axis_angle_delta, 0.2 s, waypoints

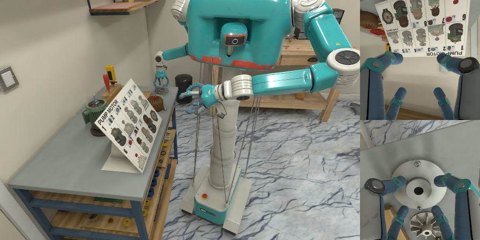R -138 -542 864, -1 -1 -100, 62 78 -2, 59, tips 0 -36 123, 36 0 123, 0 36 123, -36 0 123. L 415 -54 1132, 1 -91 -42, 71 30 -63, 70, tips 0 42 123, 42 0 123, 0 -41 123, -42 0 123. Base. Camera 1059 257 1528, -73 -40 -56, -46 89 -3

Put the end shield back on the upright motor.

right position: 0.1 -0.1 -1.6; gripper: 4.9; thumb: 0.0 0.8 0.0; index: -0.8 0.0 0.0; middle: 0.0 -0.8 0.0; ring: 0.9 0.0 0.0
left position: 0.0 0.0 0.0; gripper: 7.0; thumb: 0.0 0.1 0.0; index: 0.0 0.0 0.0; middle: 0.0 -0.1 0.0; ring: 0.0 0.0 0.0
base: 0.0 0.0 0.0
